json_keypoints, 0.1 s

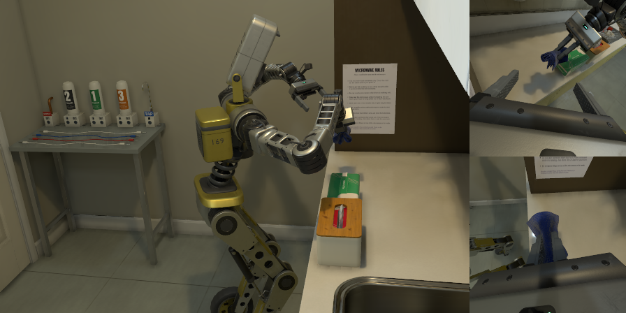R 380 -168 201, 40 56 -73, 90 -38 21, 16. L 352 -1 261, 31 -81 -50, -94 -35 0, 110. Base. Camera -343 -1866 881, 17 91 -38, 97 -21 -8
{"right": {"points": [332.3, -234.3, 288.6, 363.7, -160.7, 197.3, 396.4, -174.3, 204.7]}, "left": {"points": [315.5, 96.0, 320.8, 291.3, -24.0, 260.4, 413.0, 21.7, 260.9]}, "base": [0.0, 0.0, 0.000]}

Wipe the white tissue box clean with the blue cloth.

{"right": {"points": [331.2, -193.5, 270.6, 368.0, -120.7, 181.5, 394.0, -131.3, 188.2]}, "left": {"points": [315.6, 96.3, 320.4, 291.3, -23.7, 260.1, 413.1, 21.9, 260.4]}}
